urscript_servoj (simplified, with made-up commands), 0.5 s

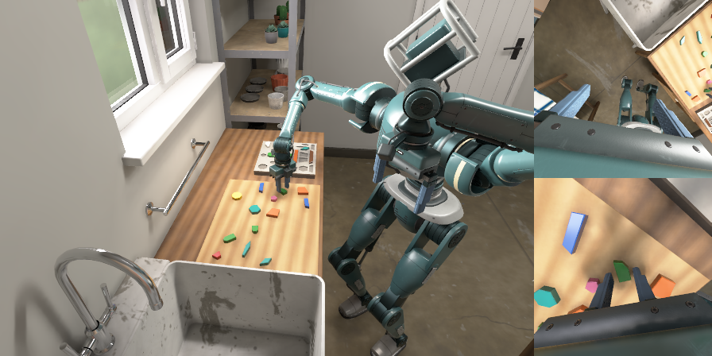R joints 86 79 -118 117 -106 63 121, 333 -367 40, -1 0 -100, -98 -20 1, 35. L joints 149 48 -118 101 -50 101 -132, 381 239 451, 0 0 -100, 0 -100 0, 110. Torso joints 400. Base. Camera 867 614 887, -35 -74 -58, -90 44 -3
right: servoj([1.5077, 1.3751, -2.0584, 2.0407, -1.8481, 1.0988, 2.1091])
right: rq_move(174)
left: servoj([2.5970, 0.8299, -2.0664, 1.7711, -0.8785, 1.7595, -2.3052])
left: rq_move(0)
set_torso([0.400])
set_base([0.000, 0.000, 0.0000])

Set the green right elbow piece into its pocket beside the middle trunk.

right: servoj([1.4472, 1.3604, -2.0315, 2.0207, -1.8696, 1.0723, 2.1162])
left: servoj([2.5963, 0.8306, -2.0669, 1.7729, -0.8792, 1.7582, -2.3046])
set_torso([0.401])
